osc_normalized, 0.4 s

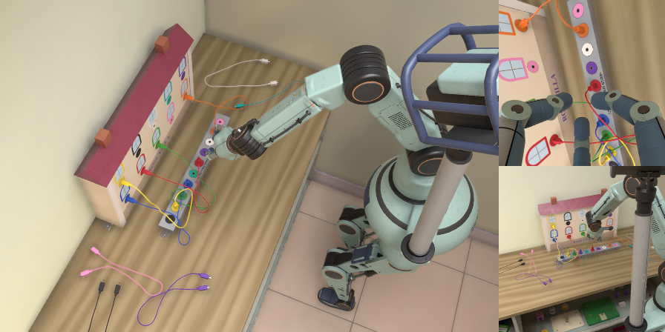R 540 124 971, 50 -28 -82, -51 67 -54, 25, tips 0 -20 146, 18 10 146, -18 11 147. Base. Camera 181 937 2420, 15 -47 -87, -93 -37 4

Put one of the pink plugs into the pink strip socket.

[-0.024, 0.116, 0.007, -0.296, -0.036, 0.607, 0.65, 0.000, 0.000, 0.000, 0.000, 0.000, 0.000, 0.000, 0.000, 0.000, 0.000, 0.000, 0.000]
